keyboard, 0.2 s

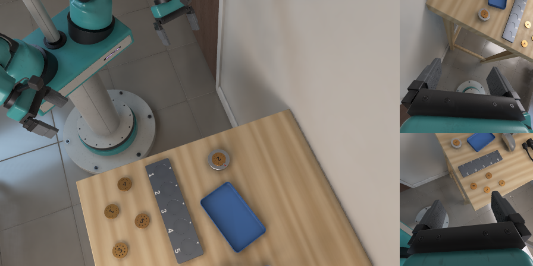R -386 829 426, 70 69 -17, 0 -25 -97, 94. L -76 883 733, 36 74 -57, -82 -4 -57, 94. Camera 1116, -2 91 41, 100 2 0

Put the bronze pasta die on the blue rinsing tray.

-
